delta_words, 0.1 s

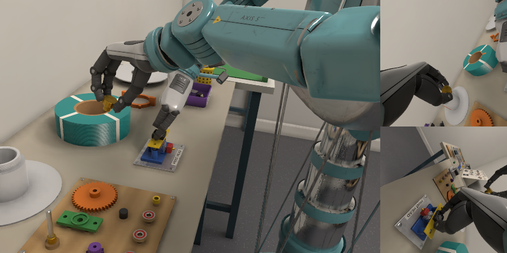R -33 384 696, -34 94 7, -20 0 -98, 14, tips 15 25 125, 15 63 126, 7 45 63. L -112 252 559, -37 93 7, 75 34 -57, 18, tips 15 -30 125, 21 -63 125, 4 -63 126. Base. Camera 450, 4 46 88, 100 -9 0

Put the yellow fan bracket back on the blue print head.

R down 5 tipaway 0 close 14t500510498i502490497m500500500 L right 0 close 15t501487497i500508497m500505498 B500500500
